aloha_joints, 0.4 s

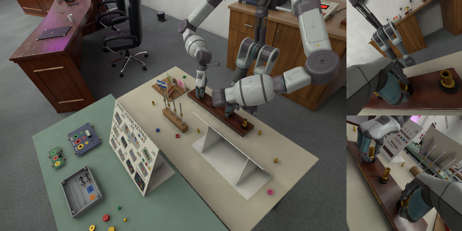R joints 37 39 -67 118 16 -65 46, 483 -11 58, -1 0 -100, 88 47 -1, 18, tips 21 37 153, 34 74 154, 9 76 154. L joints 65 49 -87 94 102 -84 -118, 480 239 58, 1 -2 -100, 92 38 0, 18, tips 22 -37 153, 34 -76 155, 9 -75 154. Torso joints 565. Base. Camera 1161 815 1017, -31 -61 -73, -80 58 -14
[1.133, 0.860, -1.517, 1.634, 1.773, -1.468, -2.062, 0.15, 0.022, -0.037, 0.153, 0.034, -0.076, 0.155, 0.009, -0.075, 0.154, 0.639, 0.681, -1.175, 2.067, 0.280, -1.134, 0.803, 0.15, 0.021, 0.037, 0.153, 0.034, 0.074, 0.154, 0.009, 0.076, 0.154, 0.565, 0.000, 0.000, 0.000]

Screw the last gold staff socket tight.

[1.234, 0.747, -1.678, 1.678, 1.543, -1.714, -2.517, 0.03, 0.021, -0.049, 0.150, 0.033, -0.069, 0.153, 0.009, -0.070, 0.152, 0.479, 0.449, -1.055, 2.040, -0.108, -1.666, 1.323, 0.03, 0.023, 0.048, 0.150, 0.033, 0.069, 0.153, 0.009, 0.074, 0.153, 0.566, 0.000, 0.000, 0.000]
